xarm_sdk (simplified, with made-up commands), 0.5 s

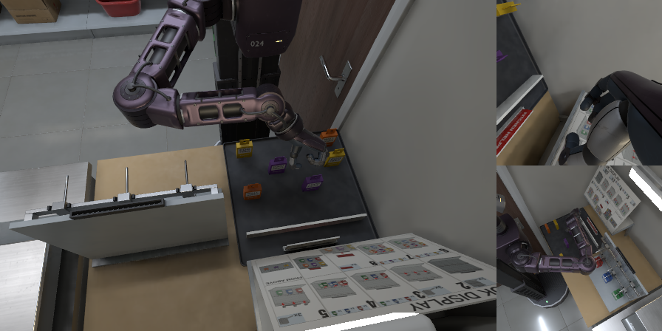R 486 18 1165, 57 -2 -82, 3 100 -1, 19, tips 14 17 90, 14 61 92, 5 36 62, -8 34 55, -18 32 50. Base. Camera 752 -210 1768, -44 13 -89, 21 98 4
arm.set_servo_cartesian([485.8, 18.0, 1165.1, -179.5, 34.8, 178.5])
arm.set_gripper_position(202)
arm.move_thumb(13.6, 17.1, 90.4)
arm.move_index(14.0, 61.3, 91.6)
arm.move_middle(5.1, 36.5, 62.3)
arm.move_ring(-8.2, 34.1, 55.4)
arm.move_little(-17.7, 32.4, 50.3)
base.move(0.0, 0.0, 0.0)

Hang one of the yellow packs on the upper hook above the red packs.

arm.set_servo_cartesian([502.0, 123.6, 1108.6, -179.7, 37.8, 178.4])
arm.set_gripper_position(203)
arm.move_thumb(13.4, 17.0, 90.6)
arm.move_index(14.1, 61.4, 91.6)
arm.move_middle(5.1, 36.2, 62.2)
arm.move_ring(-8.2, 34.2, 55.3)
arm.move_little(-18.0, 32.9, 49.6)
base.move(-0.3, -0.2, 0.0)
